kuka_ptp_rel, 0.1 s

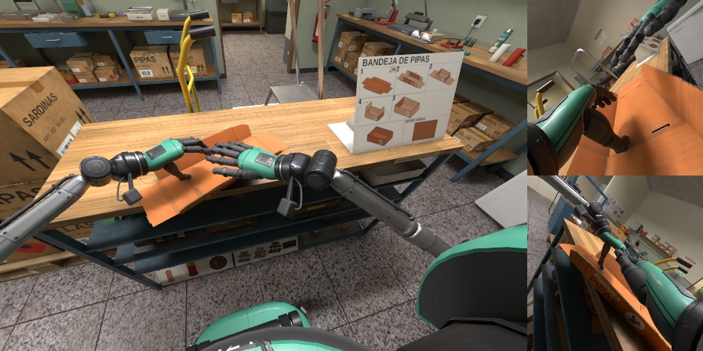R joints 15 44 -26 131 49 -44 -3, 441 -50 922, 32 35 -88, 57 67 47, 28, tips 56 104 74, 26 140 101, 5 154 102, -18 145 97, -40 123 85. L joints 45 46 -49 97 107 -32 -55, 550 59 901, 28 -50 -82, -37 73 -57, 77, tips 16 -3 122, 21 -94 125, 4 -95 125, -13 -96 122, -28 -95 107. Torso joints 248. Base. Camera 131 -22 1297, 63 -19 -75, -26 -96 3

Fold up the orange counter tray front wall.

R: PTP_REL {A1 1.29, A2 -3.28, A3 -0.31, A4 -2.83, A5 -3.86, A6 0.22, A7 1.60}
R: GRIP(28.4)
L: GRIP(91.6)
L: SET_thumb({thumb_x -1.8, thumb_y 0.2, thumb_z -0.1})
